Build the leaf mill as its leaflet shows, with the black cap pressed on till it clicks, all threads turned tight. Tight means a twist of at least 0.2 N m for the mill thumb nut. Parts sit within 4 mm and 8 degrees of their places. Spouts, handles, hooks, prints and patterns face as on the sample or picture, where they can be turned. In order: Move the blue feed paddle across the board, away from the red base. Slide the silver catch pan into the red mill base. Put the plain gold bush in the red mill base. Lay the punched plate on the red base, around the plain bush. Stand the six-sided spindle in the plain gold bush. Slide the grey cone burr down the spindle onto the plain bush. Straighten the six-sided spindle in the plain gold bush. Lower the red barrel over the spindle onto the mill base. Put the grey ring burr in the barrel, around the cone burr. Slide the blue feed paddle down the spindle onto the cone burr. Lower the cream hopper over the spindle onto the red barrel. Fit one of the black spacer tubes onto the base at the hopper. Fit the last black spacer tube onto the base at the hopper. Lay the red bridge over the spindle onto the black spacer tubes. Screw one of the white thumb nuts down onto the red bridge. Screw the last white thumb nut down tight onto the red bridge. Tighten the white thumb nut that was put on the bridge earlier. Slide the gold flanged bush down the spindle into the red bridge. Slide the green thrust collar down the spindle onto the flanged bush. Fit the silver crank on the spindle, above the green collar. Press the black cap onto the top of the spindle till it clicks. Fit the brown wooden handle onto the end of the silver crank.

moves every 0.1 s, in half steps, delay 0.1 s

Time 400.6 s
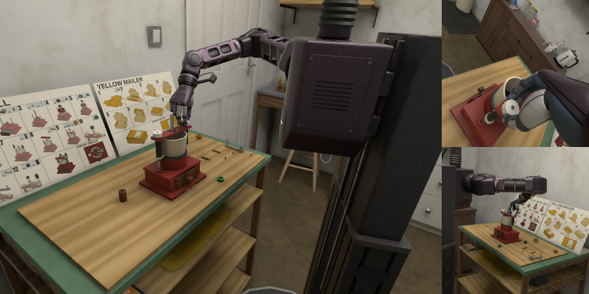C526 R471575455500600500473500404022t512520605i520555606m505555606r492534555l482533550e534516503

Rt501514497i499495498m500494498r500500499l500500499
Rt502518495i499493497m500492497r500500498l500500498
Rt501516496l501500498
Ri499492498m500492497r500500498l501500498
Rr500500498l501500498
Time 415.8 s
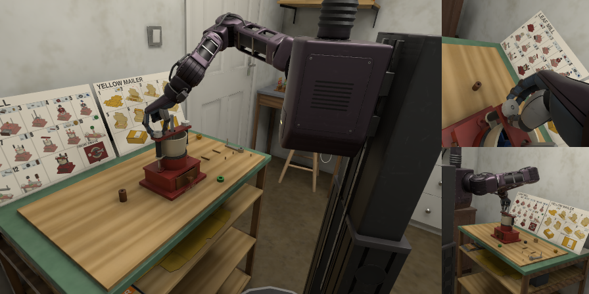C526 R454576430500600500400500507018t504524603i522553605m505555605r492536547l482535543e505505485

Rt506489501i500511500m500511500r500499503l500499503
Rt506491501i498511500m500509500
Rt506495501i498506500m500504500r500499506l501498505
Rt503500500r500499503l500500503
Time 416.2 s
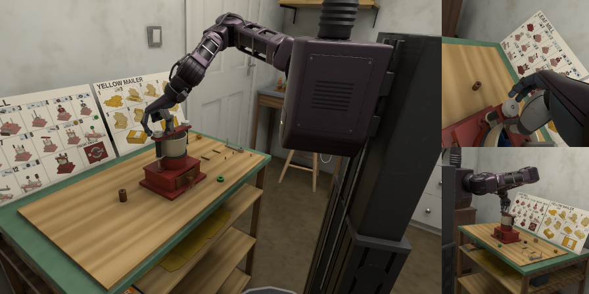C526 R454575430500600500400500507037t509514604i522563605m505565605r492535549l482534545e505505485

Rt502501500l500500502
R500500497502496501500r500500502l500500501
R500500497500470500500r500500503l500500501e515492510
R501496498500448500500r500500502
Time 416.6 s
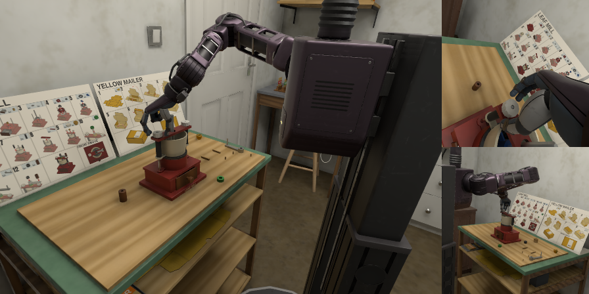C526 R454575430500600500400500507039t512514604i520565605m506565605r492534552l482534548e505505485

R501480498500456500500r500500502l500500501
R503462497
R501444496l501499501
R501436496
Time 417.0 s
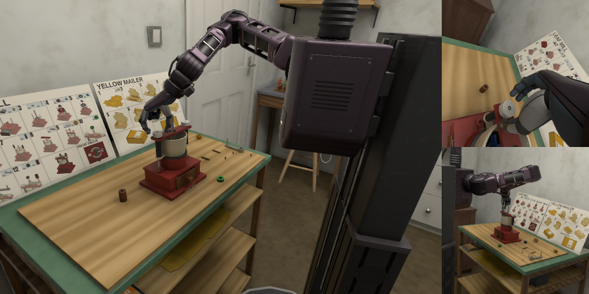C526 R454572430500600500402500481039t512514604i520565605m506565605r492534555l481534549e509502487

R503444497500500500500e520464501
R501460498e514472499
R501480498
hold
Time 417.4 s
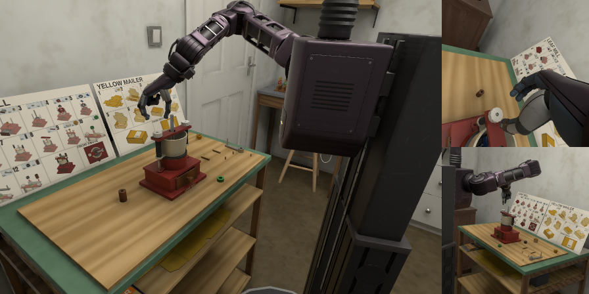C526 R454562429500600500402500481039t512514604i520565605m506565605r492534555l482533550e513495487

hold
hold
hold
R505484512t500494500i500506500m500506500
R510472535t500490500i500510500m500510500
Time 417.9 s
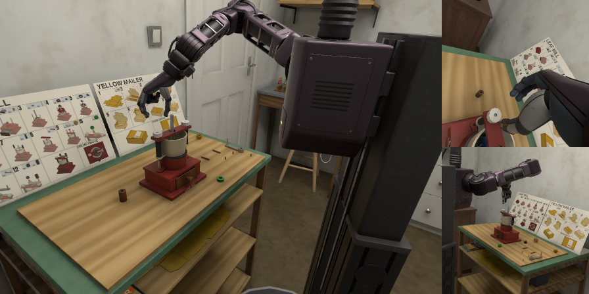C526 R454561430500600500402500481039t512514604i520565605m506565605r492534555l482533550e513495487

R516478567500502500500
R524496592
R526512607500502500500e587554562
R527522610500502500500e592566558
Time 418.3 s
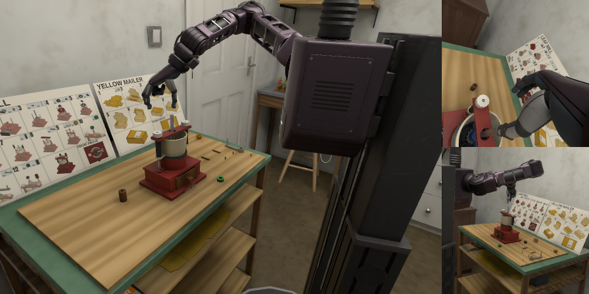C526 R457557441500600500402500482057t512505605i520574605m506574605r492534555l482533550e524496495

R527530610e587568546
R525534609502502501500
R525536609502504501500
R526540607
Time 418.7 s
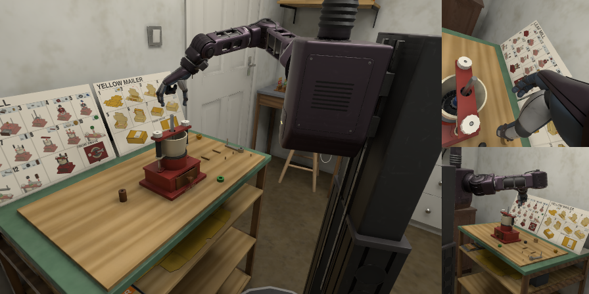C526 R462563464500600499401500483058t512504605i520575605m506575605r492534555l482533550e541509504

R526542604501502498500
R525544606501502498500
R523546605
R525548603502502501500
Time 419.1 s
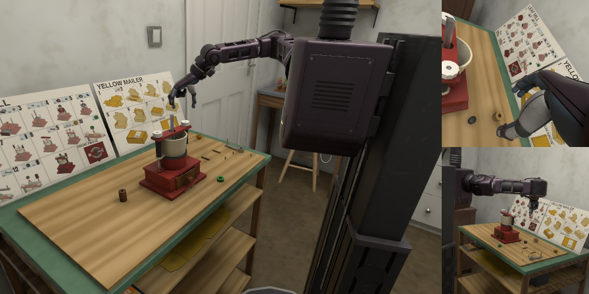C526 R467571486500600499401500485058t512504605i520575605m506575605r492534555l482533550e554517507

R525550603
R523550602503502500500
R522554600501504498500
R521558598
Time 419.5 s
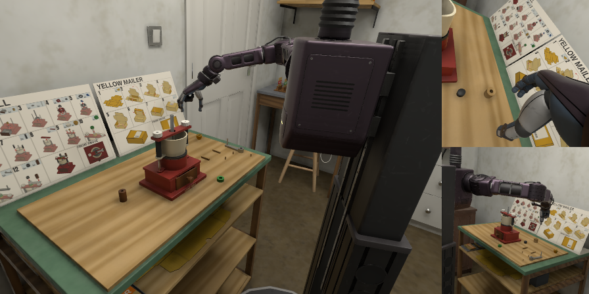C526 R472581507500600499401500486058t512504605i520575605m506575605r492534555l482533550e559522507

R521562595
R522566591502502501500
R519572582
R516572567503502500500
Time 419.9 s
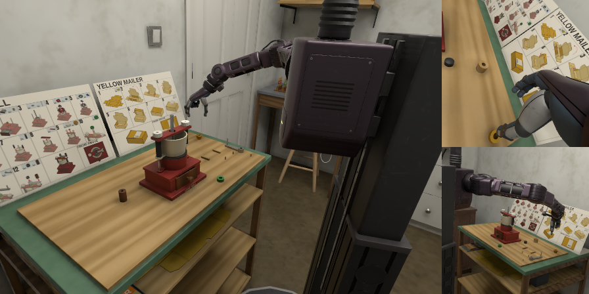C526 R476594526500600499401500488058t512504605i520575605m506575605r492534555l482533550e555524507

R509562539
R504548514e478536495
R502526501
hold
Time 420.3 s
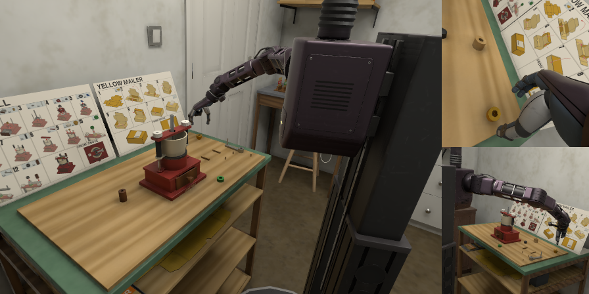C526 R478607536500600500401500489058t512504605i520575605m506575605r492534555l482533550e548530506

R500498497
hold
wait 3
R500496497
hold
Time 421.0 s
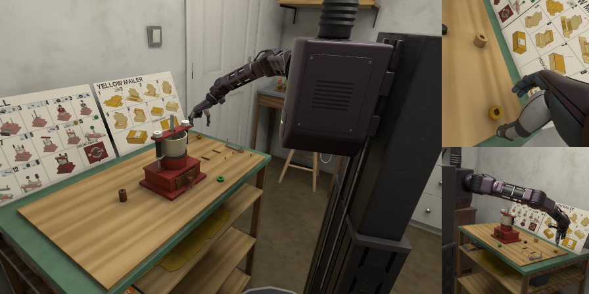C526 R479608536500600500401500489058t512504605i520575605m506575605r492534555l482533550e547532506

hold
hold
R495516496t501505500i500495500m500495500
R494536495
R494552495t500505500i500495500m500495500
